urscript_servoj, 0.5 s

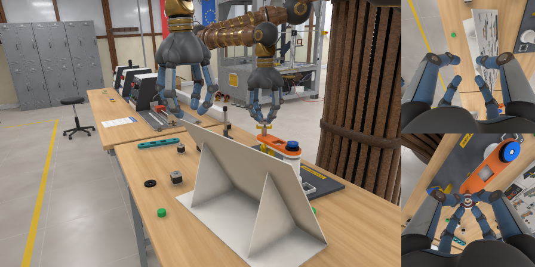R joints 29 80 -99 132 76 -90 106, 428 -2 207, 0 1 -100, 100 -3 0, 28, tips 0 -23 177, 25 -2 178, 1 24 177, -25 0 178. L joints 32 89 -85 82 88 -95 90, 784 157 328, 0 0 -100, -76 -65 0, 57, tips 0 39 179, 39 0 179, 0 -38 179, -39 0 179. Torso joints 408. Base. Camera 1018 793 491, -36 -87 -33, -91 40 -6
servoj([0.4997, 1.3878, -1.7293, 2.3107, 1.3182, -1.5715, 1.8528]) # right
rq_move(219) # right
set_thumb([0.000, -0.023, 0.177]) # right
set_index([0.025, -0.002, 0.178]) # right
set_middle([0.001, 0.024, 0.177]) # right
set_ring([-0.025, 0.000, 0.178]) # right
servoj([0.5608, 1.5463, -1.4767, 1.4349, 1.5286, -1.6592, 1.5740]) # left
rq_move(180) # left
set_thumb([0.000, 0.039, 0.179]) # left
set_index([0.039, 0.000, 0.179]) # left
set_middle([0.000, -0.038, 0.179]) # left
set_ring([-0.039, 0.000, 0.179]) # left
set_torso([0.408])
set_base([0.000, 0.000, 0.0000])

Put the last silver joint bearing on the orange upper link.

servoj([0.5042, 1.3726, -1.7533, 2.3038, 1.2912, -1.5626, 1.8462]) # right
rq_move(238) # right
set_thumb([0.000, -0.003, 0.164]) # right
set_index([-0.010, 0.000, 0.155]) # right
set_middle([0.000, -0.007, 0.156]) # right
set_ring([0.009, 0.000, 0.155]) # right
rq_move(179) # left
set_middle([0.000, -0.039, 0.179]) # left
set_base([0.000, 0.000, 0.0003])
